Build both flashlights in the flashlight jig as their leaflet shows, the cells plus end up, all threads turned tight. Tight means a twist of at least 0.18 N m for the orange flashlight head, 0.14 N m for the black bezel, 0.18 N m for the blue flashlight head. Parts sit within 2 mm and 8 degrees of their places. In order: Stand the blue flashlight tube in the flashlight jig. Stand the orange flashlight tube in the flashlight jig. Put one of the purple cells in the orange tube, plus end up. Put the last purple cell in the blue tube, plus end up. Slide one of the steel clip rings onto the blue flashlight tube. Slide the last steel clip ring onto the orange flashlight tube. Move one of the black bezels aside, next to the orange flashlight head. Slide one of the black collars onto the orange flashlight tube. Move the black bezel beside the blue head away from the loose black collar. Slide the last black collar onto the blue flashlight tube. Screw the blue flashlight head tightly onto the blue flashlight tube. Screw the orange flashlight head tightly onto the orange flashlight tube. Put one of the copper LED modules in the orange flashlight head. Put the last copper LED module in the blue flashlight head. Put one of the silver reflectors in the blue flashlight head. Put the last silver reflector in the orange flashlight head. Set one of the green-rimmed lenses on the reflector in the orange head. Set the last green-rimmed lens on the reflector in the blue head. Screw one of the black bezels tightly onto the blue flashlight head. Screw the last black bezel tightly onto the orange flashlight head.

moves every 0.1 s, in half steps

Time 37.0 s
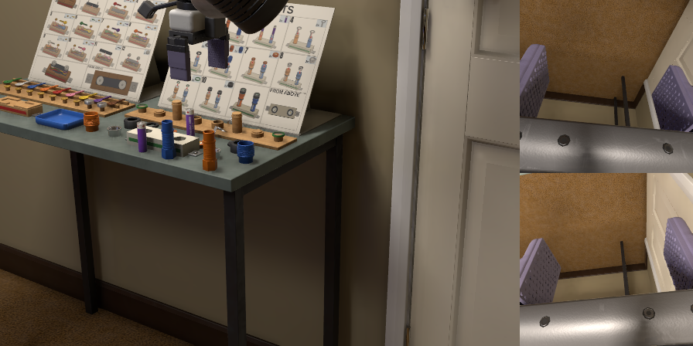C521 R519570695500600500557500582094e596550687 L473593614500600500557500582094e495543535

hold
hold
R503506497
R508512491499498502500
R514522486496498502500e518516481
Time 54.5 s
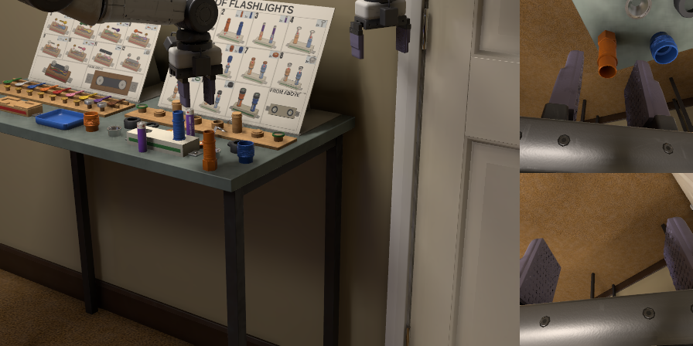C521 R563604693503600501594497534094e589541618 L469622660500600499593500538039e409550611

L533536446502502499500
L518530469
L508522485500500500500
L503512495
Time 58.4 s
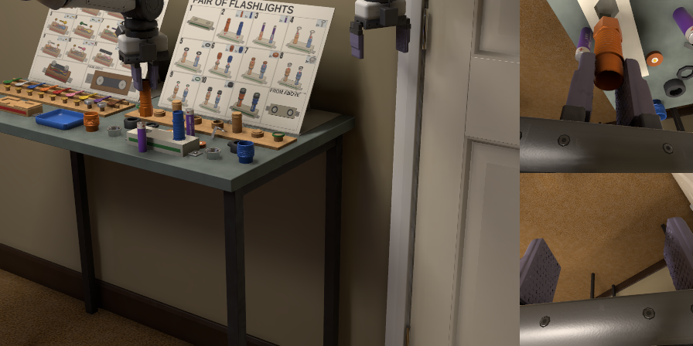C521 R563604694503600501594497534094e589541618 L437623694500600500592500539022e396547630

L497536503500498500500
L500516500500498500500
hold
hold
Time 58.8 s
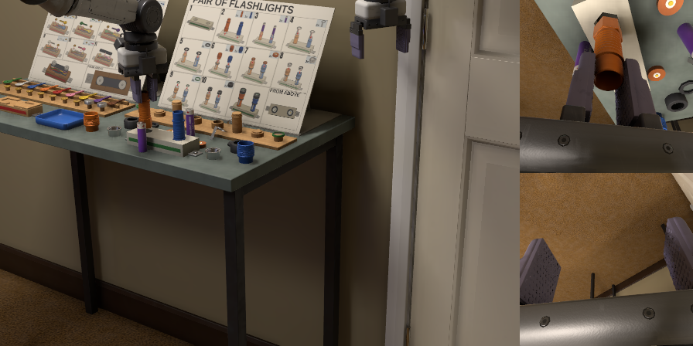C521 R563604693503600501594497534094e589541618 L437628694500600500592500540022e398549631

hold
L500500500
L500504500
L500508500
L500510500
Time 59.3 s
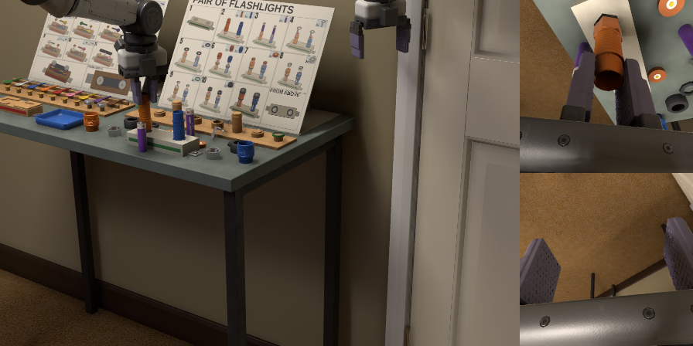C521 R563604693503600501594497534094e589541618 L437629694500600500592500540022e398549631

L500510500
L500510500
L500510500
L500512500
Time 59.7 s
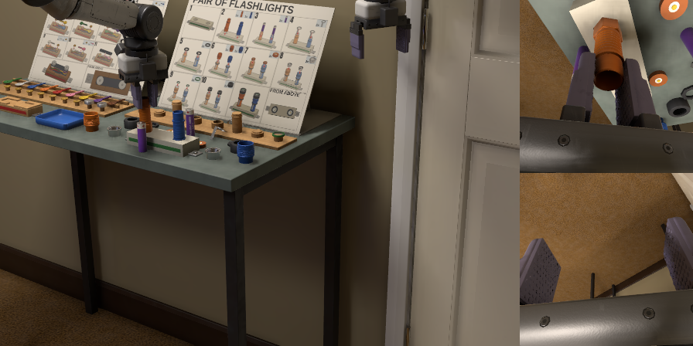C521 R563604693503600501594497534094e589541618 L437631694500600500592500540022e399550631

L500512500498500501500
L500510500
L500510500
L499512498
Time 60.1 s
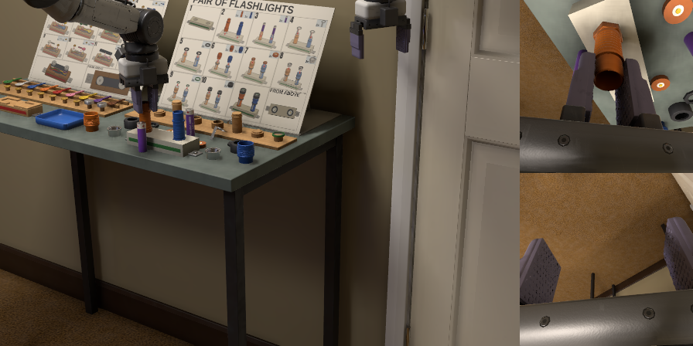C521 R563604693503600501594497534094e589541618 L437634694500600499592501540022e400550632

L500510500
L500506500
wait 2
L500500500500500500513
hold
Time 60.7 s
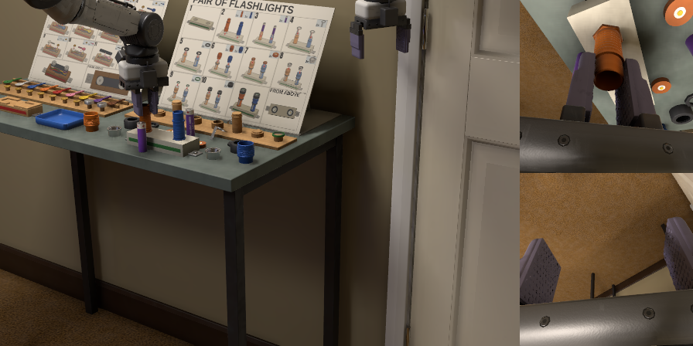C521 R563604693503600501594497534094e589541618 L437635694500600499592501540022e401551632

hold
hold
hold
hold
L500498500
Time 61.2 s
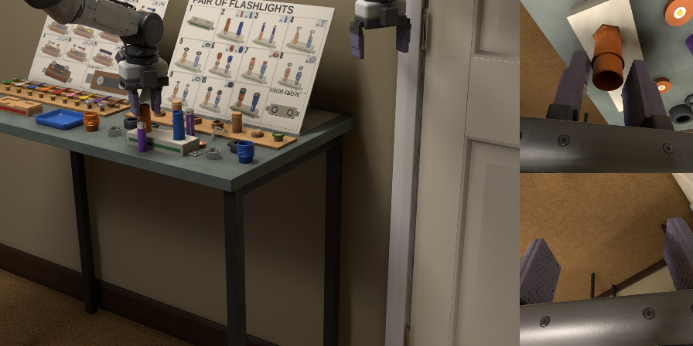C521 R563604693503600501594497534094e589541618 L437635694500600499592501540035e401551632

L500486500
L499470498
L498452494
L498446486
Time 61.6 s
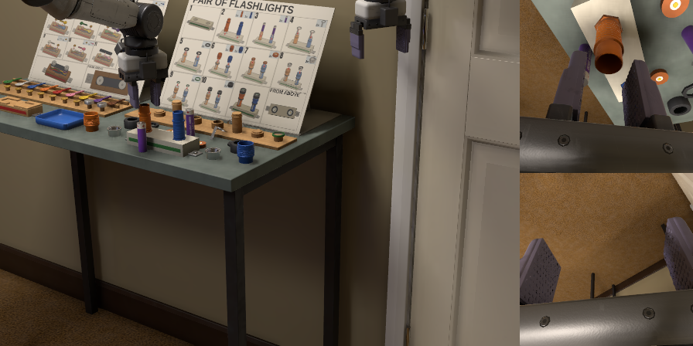C521 R563604694503600501594497534094e589541618 L437629694500600499592501540035e398549630

L498468473
L496498461
L497526457502500499500e493490477
L497540463
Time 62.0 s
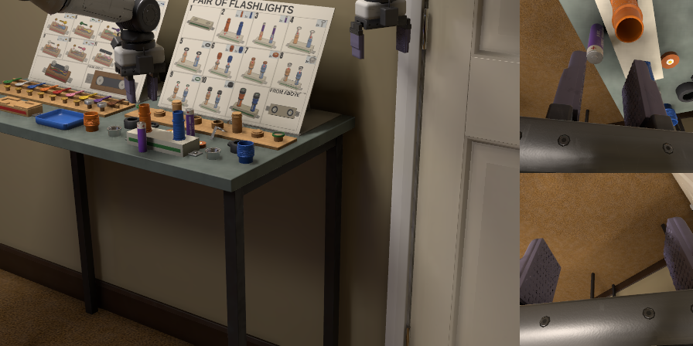C521 R563604693503600501594497534094e589541618 L436627686500600500592500540035e395546625

L498536473
L500522485
L498510494
hold
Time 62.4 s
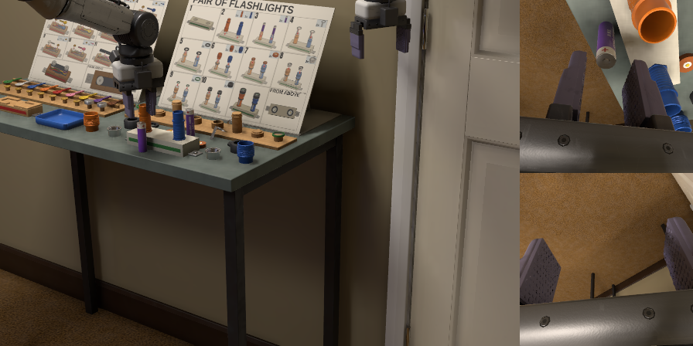C521 R563604693503600501594497534094e589541618 L436632683500600500592500540035e396546623

hold
L502500499
hold
L500508500
L500516500
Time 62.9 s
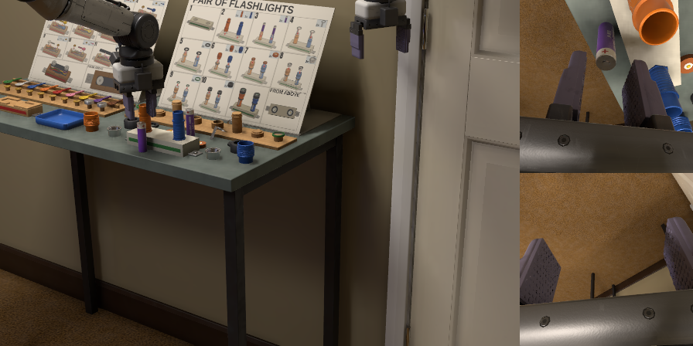C521 R563604693503600501594497534094e589541618 L436633683500600500592500540035e397546623

L500520500
L500520500499500498500
L500518500
L500514500
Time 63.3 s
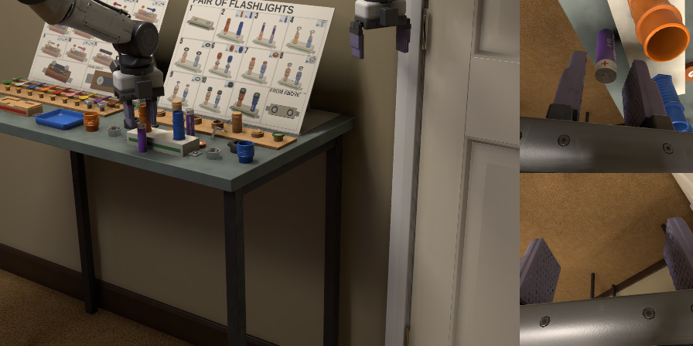C521 R563604694503600501594497534094e589541618 L436638683501600500592499540035e398548624

L500508500
hold
L500500500
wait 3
L500500500500500500465
hold
hold
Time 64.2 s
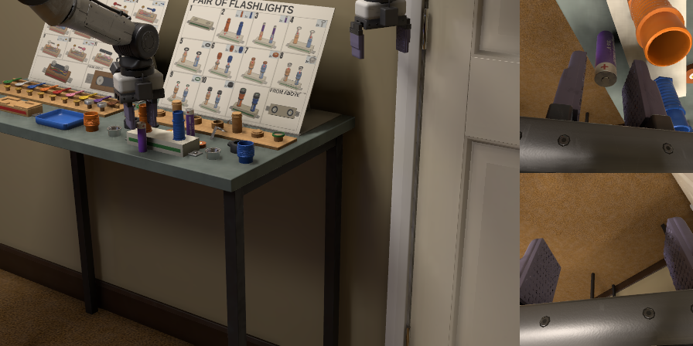C521 R563604693503600501594497534094e589541618 L436638683501600500592499540035e399548624

hold
hold
hold
hold
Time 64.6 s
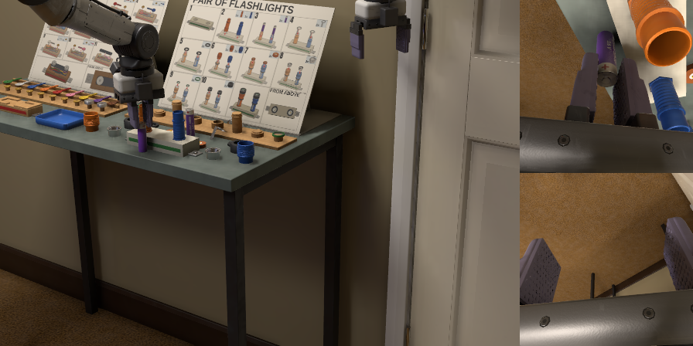C521 R563604693503600501594497534094e589541618 L436638683501600500592499540017e399548624

hold
L500492500
L500476500
L498452501498500501500
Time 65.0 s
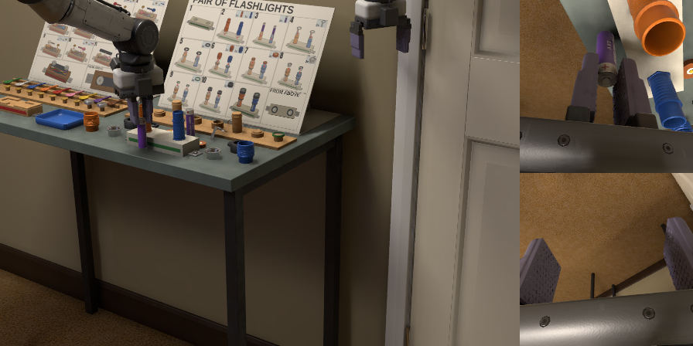C521 R563604693503600501594497534094e589541618 L436635683501600500592500540017e398547624

L499426504496500499500
L500406513495500497500
L501396523492500496500
L499406536491500497500
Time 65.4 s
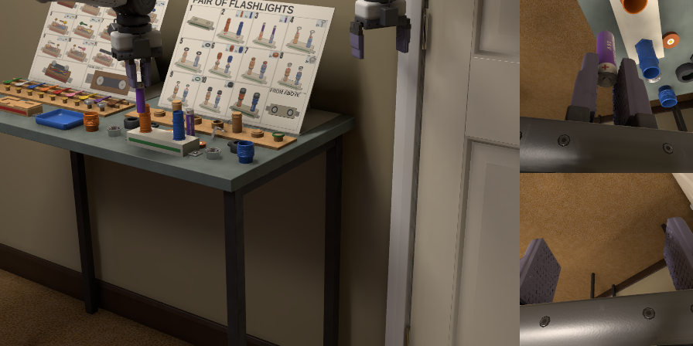C521 R563604693503600501594497534094e589541618 L436614686502600495592500540017e391542624

L498424553491500497500
L498462555490500495500
L500508548492500494500e511514547
L499534532493500498500
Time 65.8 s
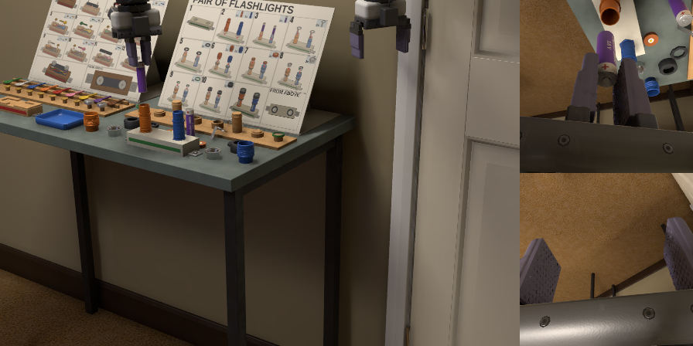C521 R563604693503600501594497534094e589541618 L435610696506599489592499540017e391543633

L500534515496500499500
L501522502
hold
hold
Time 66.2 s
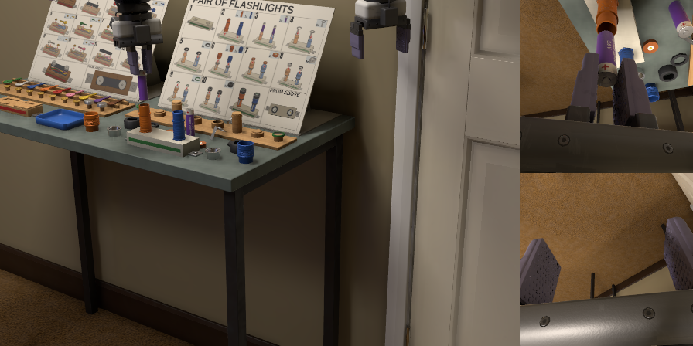C521 R563604694503600501594497534094e589541618 L436614697506599487592500540017e393545636

hold
L500502500
L500508500499500498500
L500510500
L500510500
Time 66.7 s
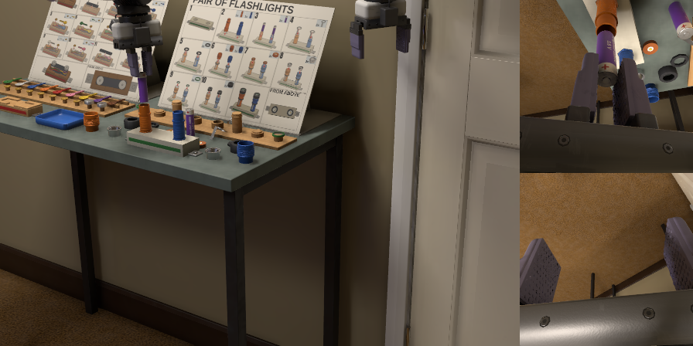C521 R563604693503600501594497534094e589541618 L436615697507599487592499540017e393545636

L500508500
L499506503
L497502505
L501502502504500501500
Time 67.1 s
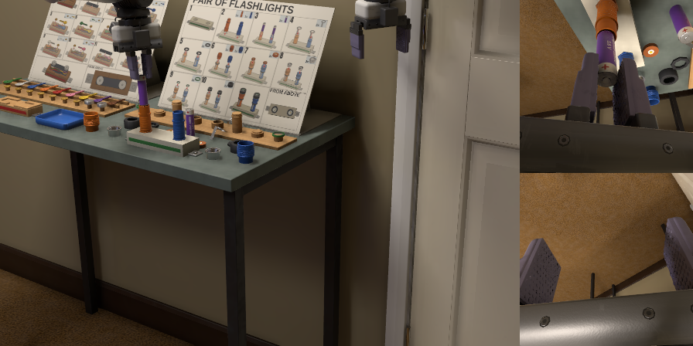C521 R563604693503600501594497534094e589541618 L435616698507599487592499540017e394546636

L503502497511500503500
L504502492514500506500
L503502491513500507500
L502502493513500507500
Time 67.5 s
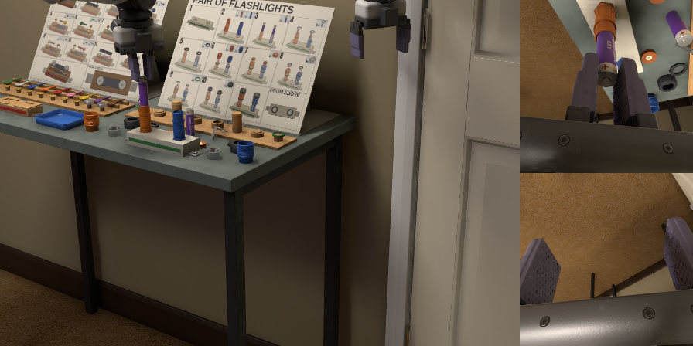C521 R563604693503600501594497534094e589541618 L436617697503600496592499540017e394545633

L501504496509500503500
L501506497
hold
hold
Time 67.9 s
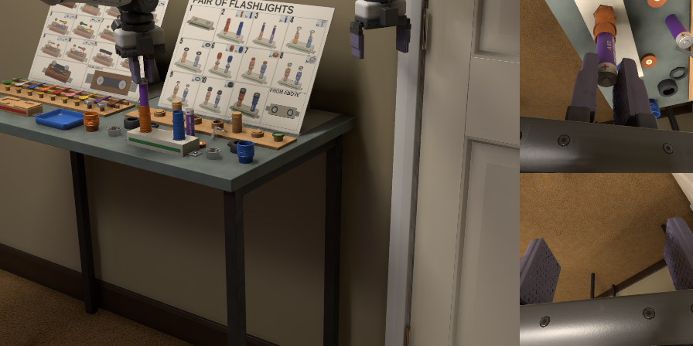C521 R563604694503600501594497534094e589541618 L436618696502600500592498540017e394545631

hold
hold
L500512500
L500524500
L500532500
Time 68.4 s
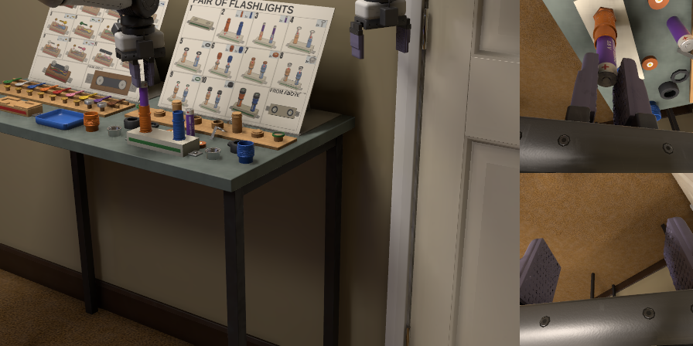C521 R563604693503600501594497534094e589541618 L436620696502600500592498540017e395546631

L500534500
L500534500
L500532500
L500526500
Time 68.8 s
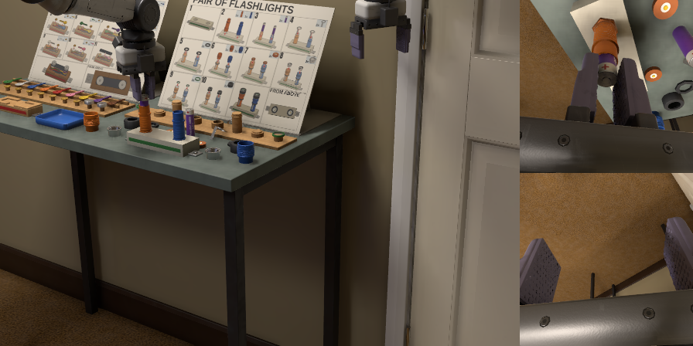C521 R563604693503600501594497534094e589541618 L436628696502600500592498540017e398548632

L500520500
L500510500
hold
L500500500501500502500
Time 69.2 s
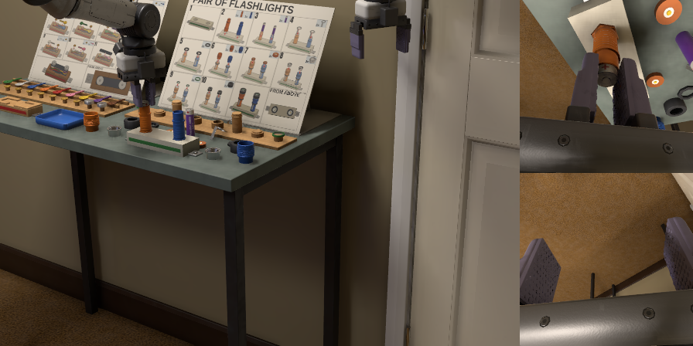C521 R563604693503600501594497534094e589541618 L436630696502600500592498540017e399549632

hold
hold
L500500500500500500517
hold
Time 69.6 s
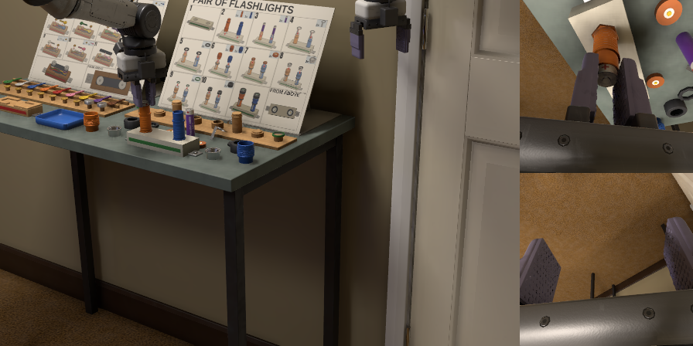C521 R563604693503600501594497534094e589541618 L436631696501600500592499540017e399549632

hold
hold
hold
hold
L500496500
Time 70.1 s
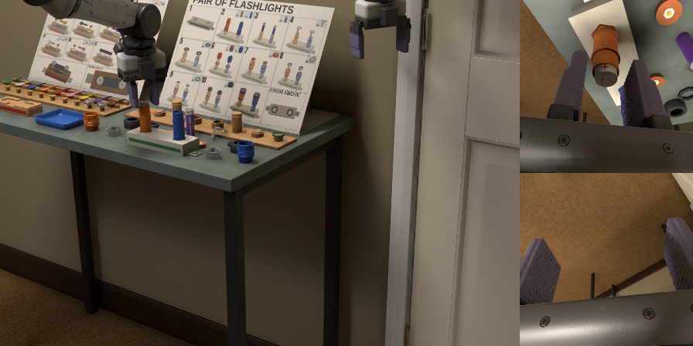C521 R563604693503600501594497534094e589541618 L436631696501600500592499540034e399549632

L500484500
L503466501
L519448509
L541440518
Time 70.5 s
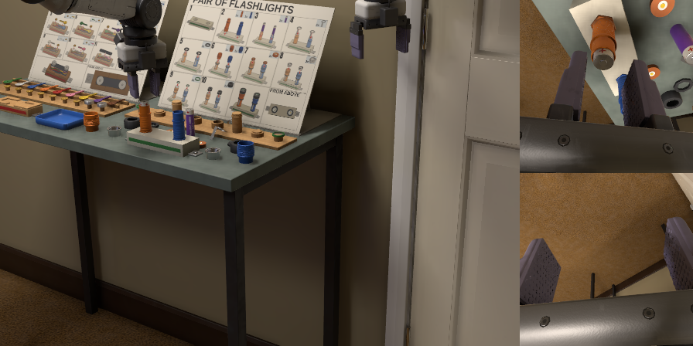C521 R563604693503600501594497534094e589541618 L438624697501600500592499540034e397548632

L570472530e532526534
L588516540e559544548
L585546536e571546547
L565556528501500502500e566536538
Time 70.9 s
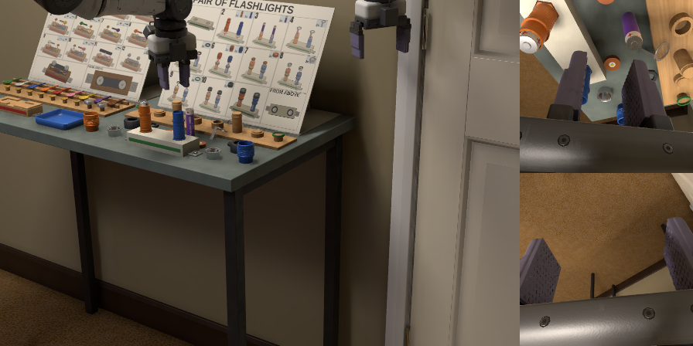C521 R563604694503600501594496534094e589541618 L454624704501600500592499540034e408556640

L538550515
L519534509
L505516503500500500500
hold
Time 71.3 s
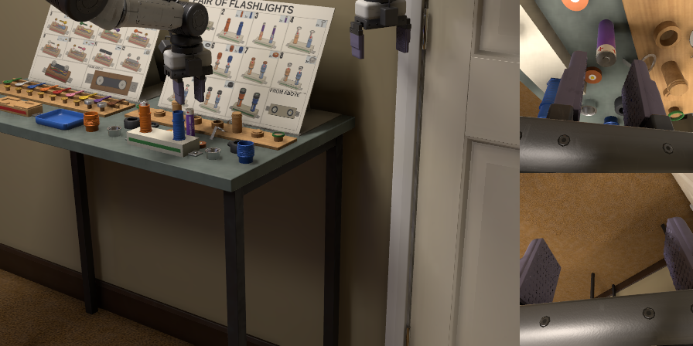C521 R563604693503600501594497534094e589541618 L460632706500600500592500540034e415559644

hold
L498508501
L498516501
L500520500
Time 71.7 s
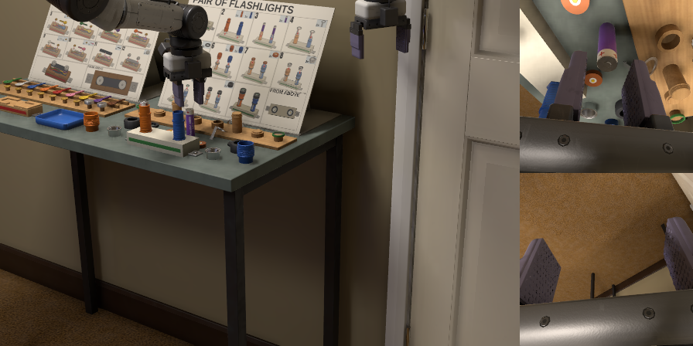C521 R563604693503600501594497534094e589541618 L460634707500600500592500540034e416559644

L500522500
L501518502
L501514502
L500508500
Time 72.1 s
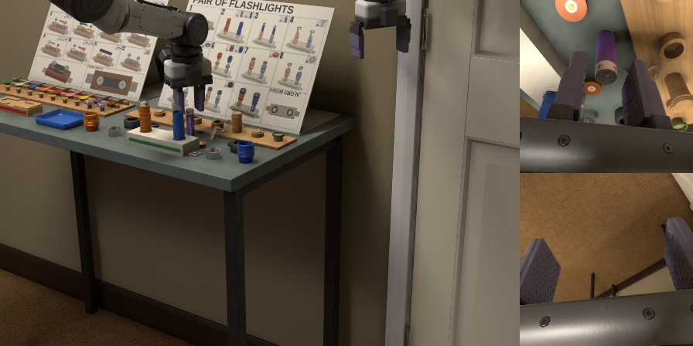C521 R563604694503600501594497534094e589541618 L460638707500600500592500540034e417560644

hold
hold
hold
L500500500500500500466
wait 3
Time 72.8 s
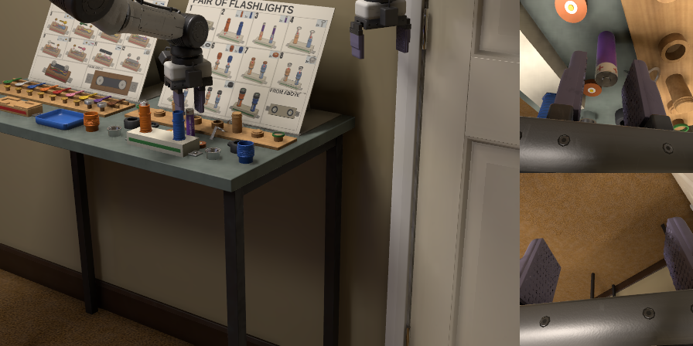C521 R563604693503600501594497534094e589541618 L460638707500600500592500540031e417560644

hold
hold
hold
hold
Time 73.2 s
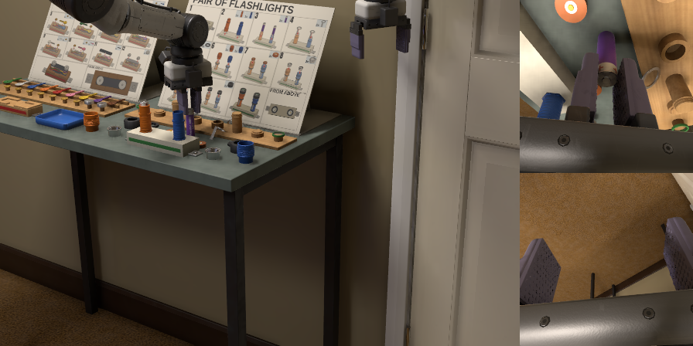C521 R563604693503600501594497534094e589541618 L460638707500600500592500540017e417560644

L500490500
L499476498
L497454490497500499500
L494428475495500497500
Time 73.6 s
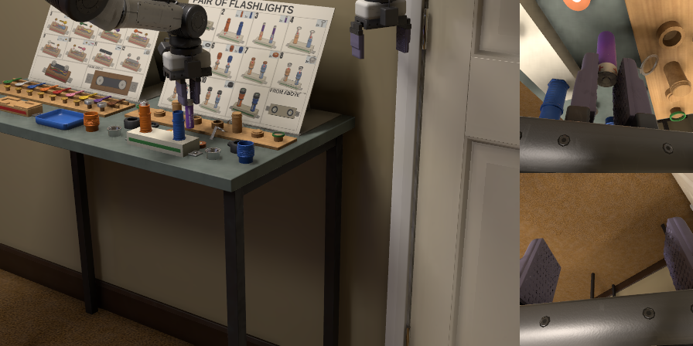C521 R563604694503600501594497534094e589541618 L459631705501600499592500540017e415559643

L490416455492500496500e454478468
L485416433489500497500e447472458
L484428423488500495500
L486450421488500495500
